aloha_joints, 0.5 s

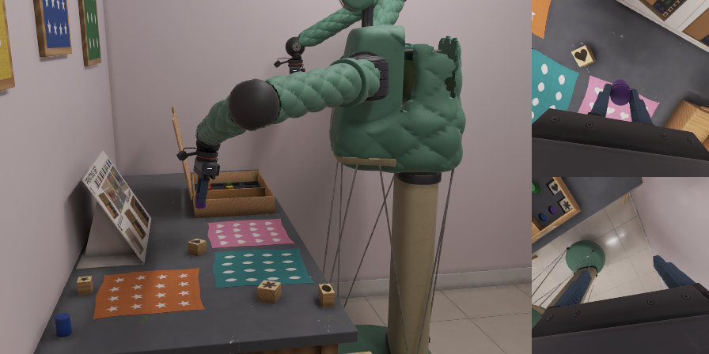R joints 36 136 -50 140 113 -61 11, 322 -586 393, 0 0 -100, 0 -100 0, 110. L joints 88 61 -109 130 -115 76 -82, 590 276 146, 16 8 -98, 42 -91 -1, 32. Torso joints 747. Base. Camera 223 1929 635, 9 -97 -24, -100 -9 -1
[1.530, 1.071, -1.900, 2.268, -2.015, 1.332, -1.430, 0.30, 0.624, 2.377, -0.872, 2.436, 1.967, -1.066, 0.195, 1.00, 0.747, 0.000, 0.000, 0.000]

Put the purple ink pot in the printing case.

[1.508, 0.838, -1.881, 2.313, -2.017, 1.402, -1.220, 0.22, 0.625, 2.377, -0.873, 2.437, 1.967, -1.065, 0.194, 1.00, 0.747, 0.000, 0.000, 0.000]
